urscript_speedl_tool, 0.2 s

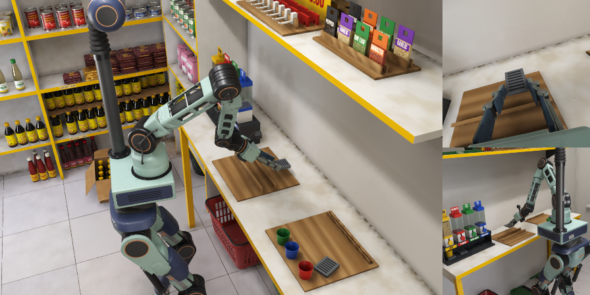R 178 1145 1587, 72 65 26, 34 0 -94, 55. Base. Camera 1226, -2 56 83, 100 3 0

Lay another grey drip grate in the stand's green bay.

speedl(in_tool([-0.030, -0.237, -0.037, 0.00, 0.00, 0.00]), a=5)
rq_move(168)
set_base([0.000, 0.000, 0.00])
